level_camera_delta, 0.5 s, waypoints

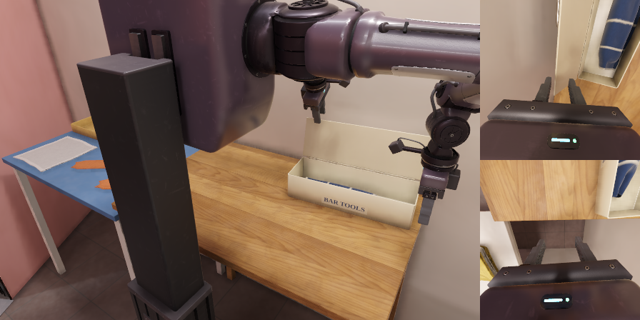R 402 496 629, 0 100 0, 52 0 86, 60. L 238 408 1036, 22 91 36, -47 42 -78, 34. Base. Camera 659, -3 48 88, 100 5 0

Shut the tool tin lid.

R500500500 L503514504 B500500500
